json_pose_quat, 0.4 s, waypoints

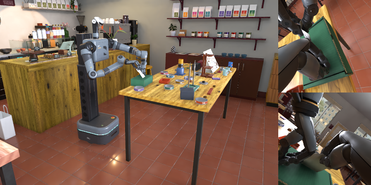R 576 -8 161, 60 4 -80, 79 6 61, 0, tips 16 42 123, 24 54 125, 6 55 124, -13 49 121. L 587 75 86, 4 20 -98, -20 96 19, 0, tips 14 -37 122, 23 -47 122, 6 -49 123, -13 -52 121. Base. Camera 1480 -1944 615, -40 86 -32, 91 42 0
{"right": {"position": [0.576, -0.008, 0.161], "rotation": [0.221, 0.647, 0.693, 0.231], "gripper": 0.000, "thumb": [0.016, 0.042, 0.123], "index": [0.024, 0.054, 0.125], "middle": [0.006, 0.055, 0.124], "ring": [-0.013, 0.049, 0.121]}, "left": {"position": [0.587, 0.075, 0.086], "rotation": [0.030, -0.098, 0.990, 0.100], "gripper": 0.000, "thumb": [0.014, -0.037, 0.122], "index": [0.023, -0.047, 0.122], "middle": [0.006, -0.049, 0.123], "ring": [-0.013, -0.052, 0.121]}, "base": [0.000, 0.000, 0.000]}

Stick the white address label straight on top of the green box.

{"right": {"position": [0.593, -0.007, 0.182], "rotation": [0.295, 0.636, 0.649, 0.295], "thumb": [0.019, 0.060, 0.116], "index": [0.023, 0.042, 0.120], "middle": [0.006, 0.049, 0.122]}, "left": {"position": [0.595, 0.085, 0.106], "rotation": [0.027, -0.098, 0.989, 0.104], "thumb": [0.014, -0.040, 0.122], "index": [0.025, -0.053, 0.125], "middle": [0.006, -0.050, 0.124], "ring": [-0.013, -0.051, 0.121]}}
